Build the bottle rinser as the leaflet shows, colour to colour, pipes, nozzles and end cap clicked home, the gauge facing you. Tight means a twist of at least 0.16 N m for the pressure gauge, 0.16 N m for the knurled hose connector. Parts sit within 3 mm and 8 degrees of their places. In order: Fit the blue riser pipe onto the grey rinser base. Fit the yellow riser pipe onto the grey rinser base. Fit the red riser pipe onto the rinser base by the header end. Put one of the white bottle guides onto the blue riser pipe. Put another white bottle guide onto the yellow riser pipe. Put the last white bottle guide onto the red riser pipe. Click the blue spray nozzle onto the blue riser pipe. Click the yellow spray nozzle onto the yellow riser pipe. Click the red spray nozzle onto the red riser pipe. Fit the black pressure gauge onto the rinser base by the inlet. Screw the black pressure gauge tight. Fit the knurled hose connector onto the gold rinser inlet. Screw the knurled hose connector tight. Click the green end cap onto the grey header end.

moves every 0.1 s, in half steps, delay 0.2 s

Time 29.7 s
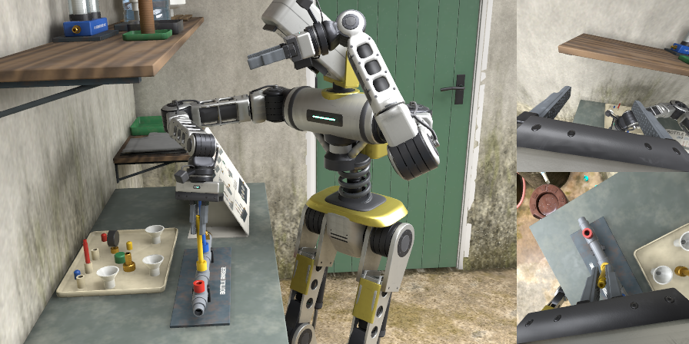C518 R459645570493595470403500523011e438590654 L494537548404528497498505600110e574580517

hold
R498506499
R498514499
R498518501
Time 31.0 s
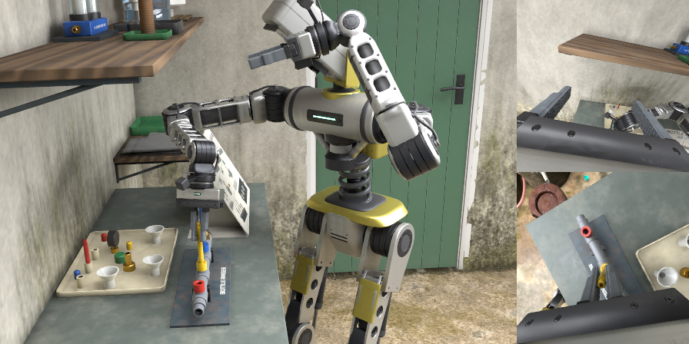C518 R459648570493595469403500522011e438591654 L495537548404528497498505600110e574580517

R498500501
R498494501
R498492501
hold
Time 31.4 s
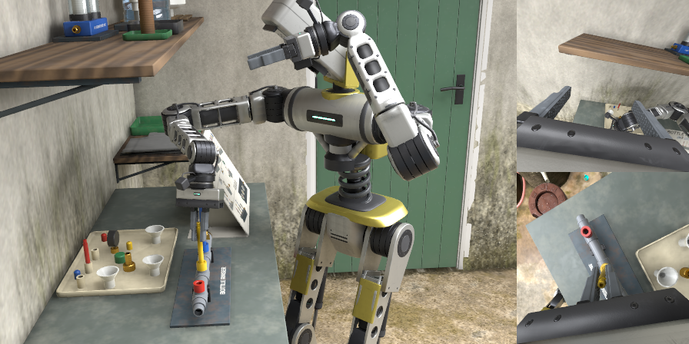C518 R459648570493595469403500522011e438591655 L494537547404528497498505600110e574580517

hold
R498492501502500501525
hold
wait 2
R502486499
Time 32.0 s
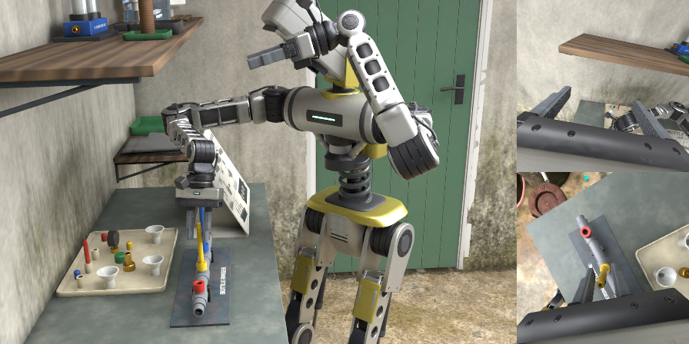C518 R458647570493595469403500522036e438591655 L494537548404528497498505600110e574580517

R502462499
R496436499
R487416501e497458503
R465420507500504500500e498458514
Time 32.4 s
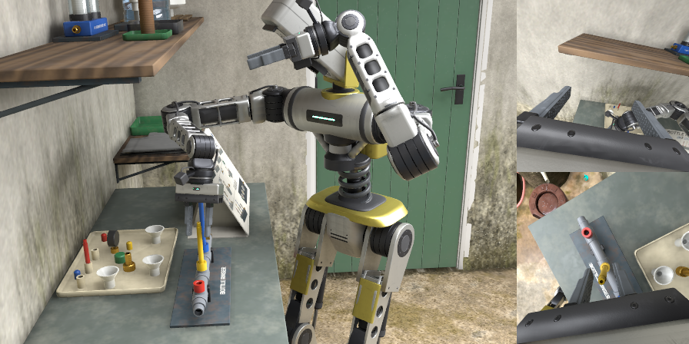C518 R458642570493595470403500522036e438587654 L494537548404528497498505600110e574580517

R436440513500510500500
R413468521500518500500
R401490526499522502500
R400506530499526502500
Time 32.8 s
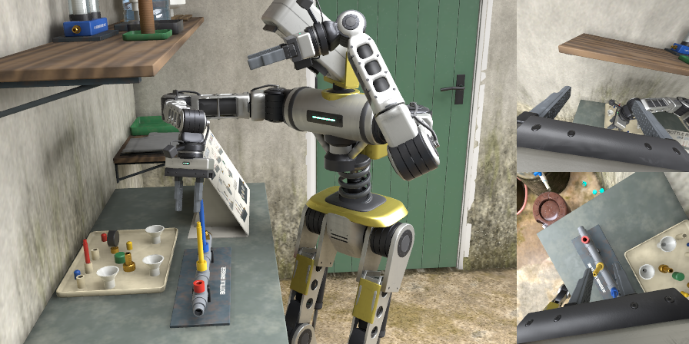C518 R448627572491595470404500527036e437581659 L494537548404528497498505600110e574580517

R401514532499530502500
R403518533499532502500
R403522535499532502500
R404524537499532504500
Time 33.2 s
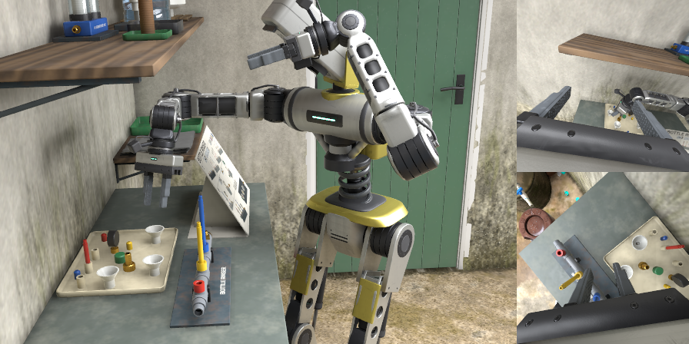C518 R427628578484595472411499547036e437583666 L494537548404528497498505600110e574580517

R404526537497534503500
R407528536495534503500e500502515
R408530538496532505500e501502511
R409532541496528505500
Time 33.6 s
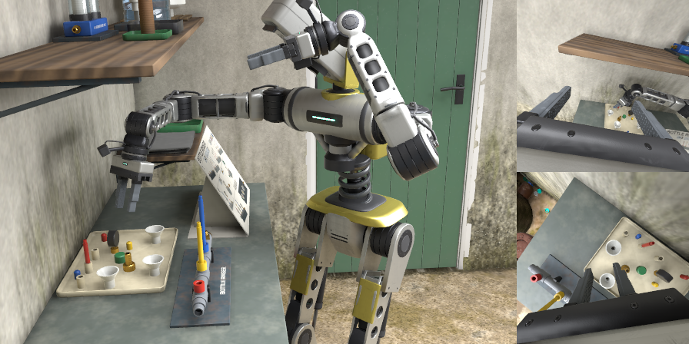C518 R406633586477594475426499567036e437584670 L494537548404528497498505600110e574580517

R411538541495526503500
R416542539495522503500
R421548536497516503500
R438552528499510502500
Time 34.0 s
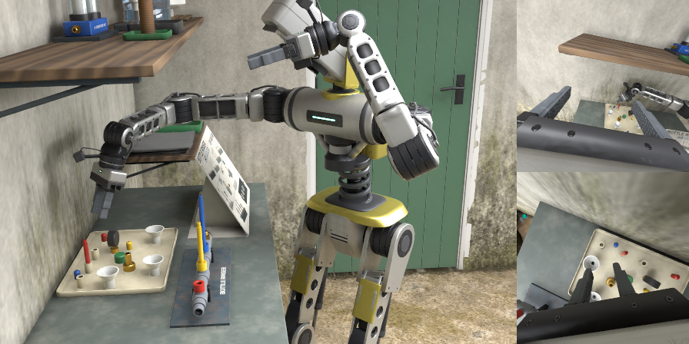C518 R386641595470593478442500581036e437587670 L494537548404528497498505600110e574580517

R463552514499504502500
R482538503
R494518500
hold
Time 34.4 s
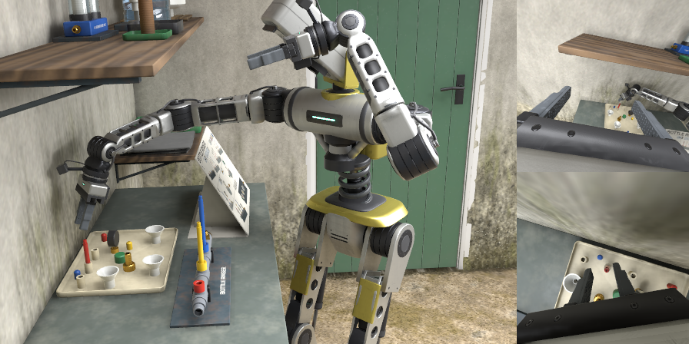C518 R375652600467592479447500585036e437592667 L494537548404528497498505600110e574580517

hold
R501526498
R501554498
R500566500
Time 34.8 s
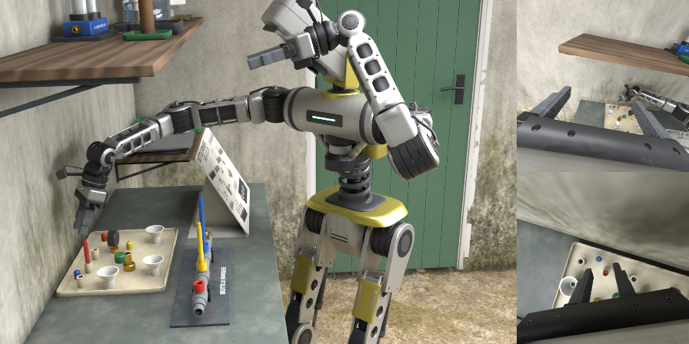C518 R374653600467592479447500585036e437593667 L494537548404528497498505600110e574580517

R500562500
R500552500
R501542498
R500524500
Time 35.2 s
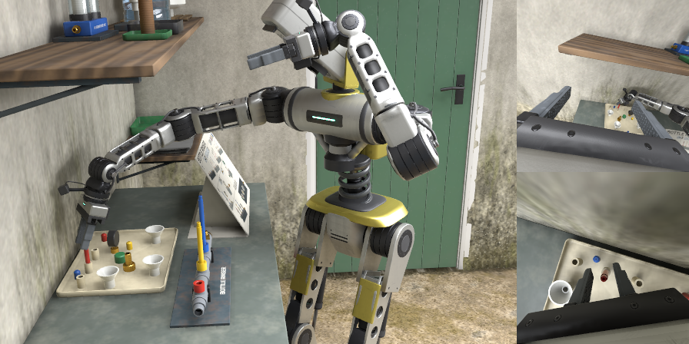C518 R374667600467592479447500585036e438599663 L494537548404528497498505600110e574580517

hold
hold
R500500500500500500463
hold
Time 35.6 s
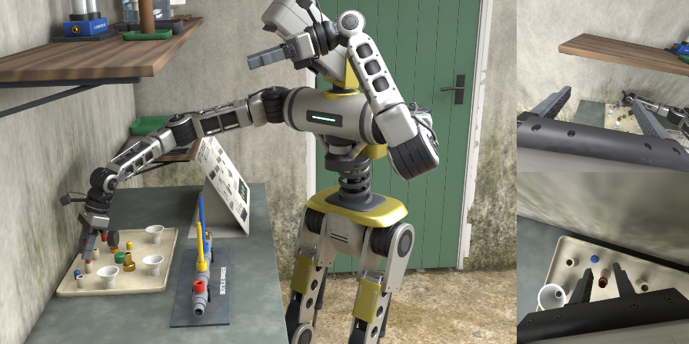C518 R374671600467592479447500585036e439600663 L494537548404528497498505600110e574580517

hold
hold
R500494500
R500468500
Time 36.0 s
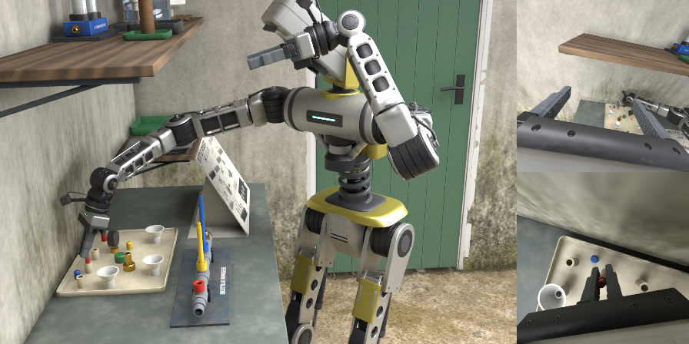C518 R374671600467592479447500585011e439600663 L494537548404528497498505600110e574580517

R502438499
R518420488500496500500
R537420473502490499500
R558436458502486499500
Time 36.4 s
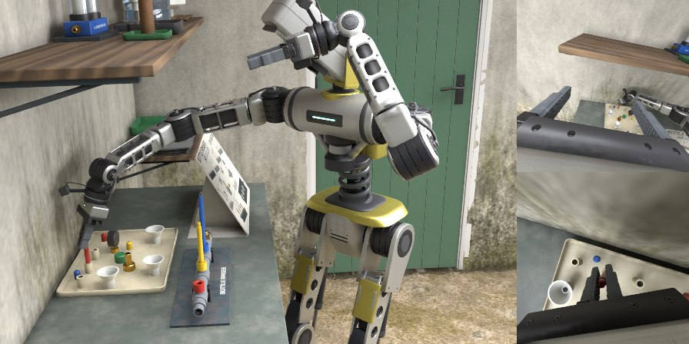C518 R376660599467592478446500584011e438595666 L494537548404528497498505600110e574580517

R575456447501482498500
R585470443501480498500
R587474442501478496500e498484485
R590478440501476496500
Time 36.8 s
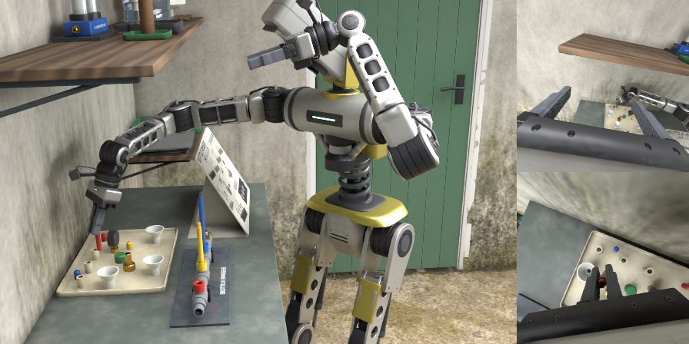C518 R391649588471592476435499576011e437591667 L494537548404528497498505600110e574580517

R590480438501474498500
R590482438501472498500
R590482440501472498500
R590484440500474500500
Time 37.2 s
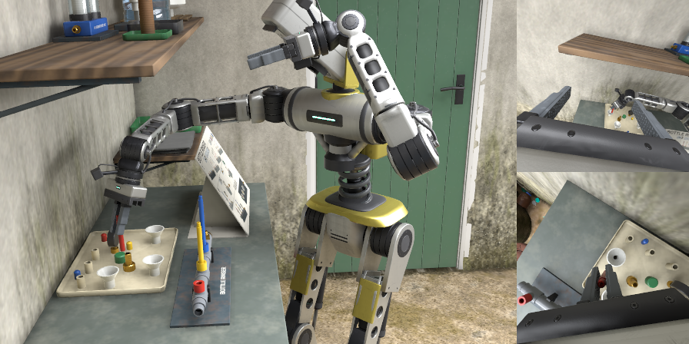C518 R410644575477593471422500562011e437589662 L494537548404528497498505600110e574580517

R590486440500474500500
R590488440498474499500
R592488439498474499500e509492453
R592490439498476499500e512490443
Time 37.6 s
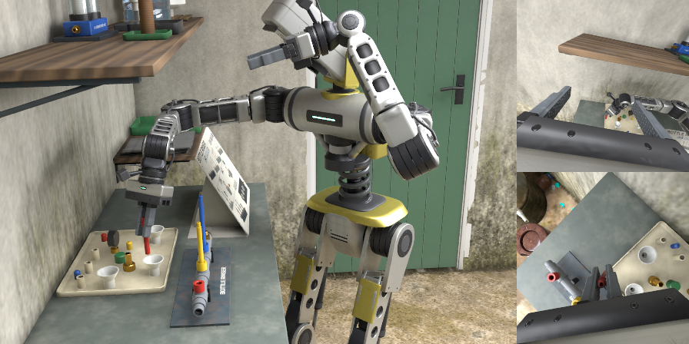C518 R430641562483593467411500546011e438589652 L494537548404528497498505600110e574580517

R590494440498478499500
R587502442498480499500
R584506445498482501500
R565524460498486501500
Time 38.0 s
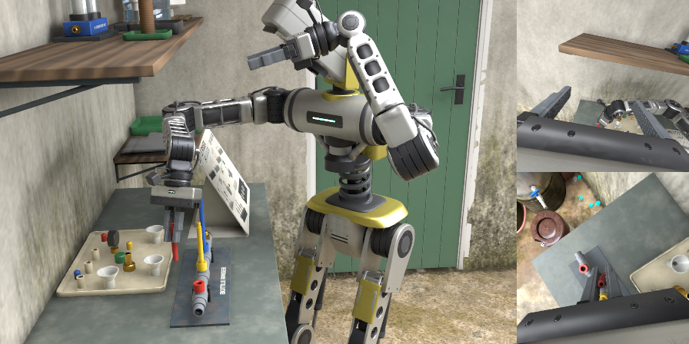C518 R450640549489593464405501530011e441588640 L494537548404528497498505600110e573580517

R540536476498490499500
R516526488
hold
R500500500
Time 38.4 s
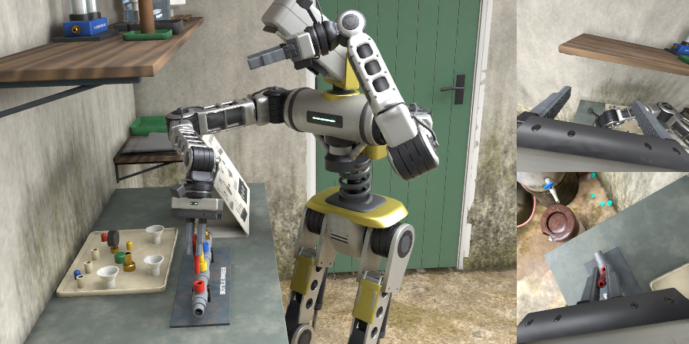C518 R460645543492592462403501522011e445591633 L494537548404528497498505600110e573580517

hold
R499502502
R499510502
R500518500
R500522500499500502500
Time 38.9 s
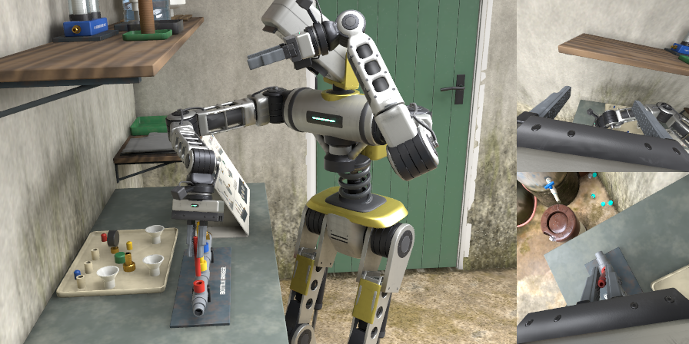C518 R460646543492592462403501522011e445591633 L494537548404528497498505600110e573580517

R500522500
R500522500
R498520499
R498514501
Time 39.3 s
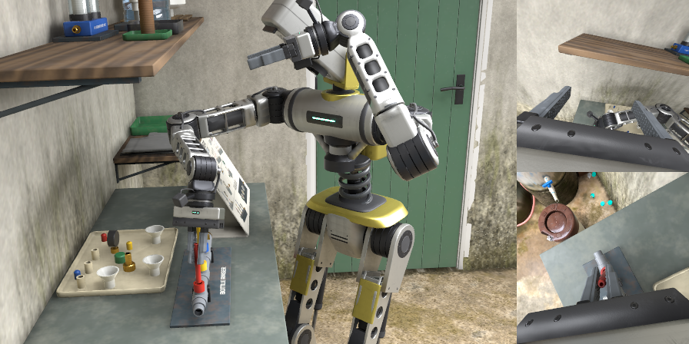C518 R460651543491592462403500522011e445594633 L494537548404528497498505600110e574580517

hold
hold
hold
hold
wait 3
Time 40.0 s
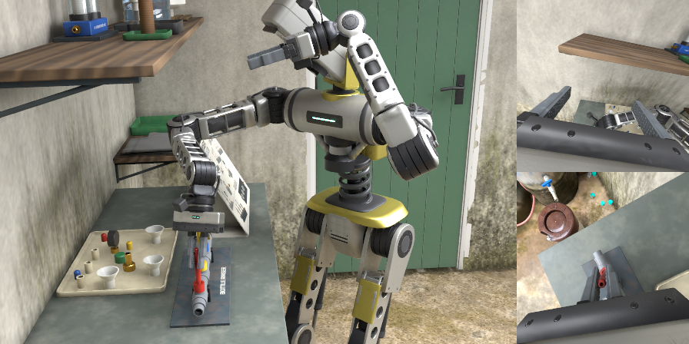C518 R460653543491592461403500522011e445594633 L494537548404528497498505600110e574580517

R498508501
R498514501
R499518502
R499520502
R498520501
R498526501
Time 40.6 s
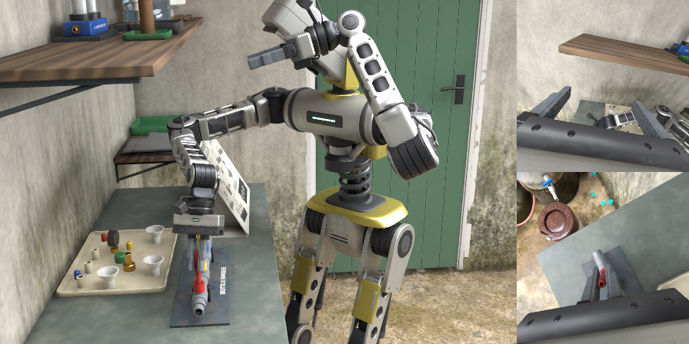C518 R459655543492592461403500522011e445596633 L494537548404528497498505600110e573580517

hold
hold
R498518501502500501500
R498510501
R498502501
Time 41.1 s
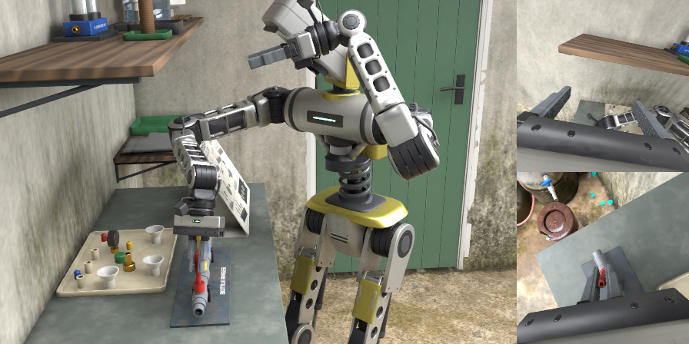C518 R460655543491592461403500522011e445596633 L495537548404528497498505600110e574580517

R497494503
hold
hold
R498492501
